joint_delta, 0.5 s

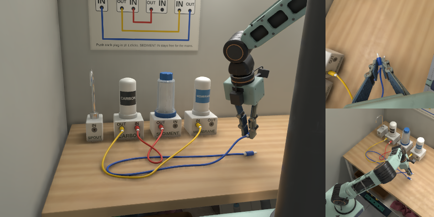R joints 53 44 58 110 -75 55 101, 544 -159 84, 22 -31 -92, -82 -57 0, 14. Torso joints 333. Camera -205 260 382, 94 -18 -27, -18 -98 2

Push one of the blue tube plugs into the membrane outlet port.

R522602571430478435047486
